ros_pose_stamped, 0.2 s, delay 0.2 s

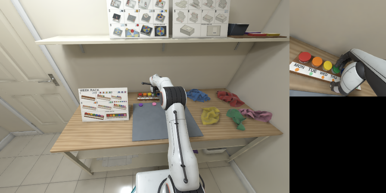R 870 -24 77, 1 0 -100, 95 -30 1, 58, tips 21 27 177, 34 106 178, 9 106 178, -14 58 93, -30 55 84. Base. Camera 28 149 736, 77 -7 -63, -9 -100 0
pose: {position: {x: 0.8697, y: -0.0238, z: 0.0767}, orientation: {x: 0.806, y: 0.592, z: 0.002, w: 0.004}}
gripper: {position: 0.0579}
thumb: {thumb_x: 0.0213, thumb_y: 0.0266, thumb_z: 0.1767}
index: {index_x: 0.0339, index_y: 0.1059, index_z: 0.1784}
middle: {middle_x: 0.0092, middle_y: 0.1056, middle_z: 0.1777}
ring: {ring_x: -0.0139, ring_y: 0.0577, ring_z: 0.0926}
little: {little_x: -0.0301, little_y: 0.0554, little_z: 0.0845}
base: {forward: 0.0000, left: 0.0000, turn_left: 0.000}

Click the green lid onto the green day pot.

pose: {position: {x: 0.8685, y: -0.0238, z: 0.0548}, orientation: {x: 0.806, y: 0.592, z: 0.000, w: 0.002}}
gripper: {position: 0.0583}
thumb: {thumb_x: 0.0214, thumb_y: 0.0260, thumb_z: 0.1767}
index: {index_x: 0.0339, index_y: 0.1063, index_z: 0.1784}
middle: {middle_x: 0.0092, middle_y: 0.1063, middle_z: 0.1778}
ring: {ring_x: -0.0139, ring_y: 0.0573, ring_z: 0.0938}
little: {little_x: -0.0299, little_y: 0.0559, little_z: 0.0841}
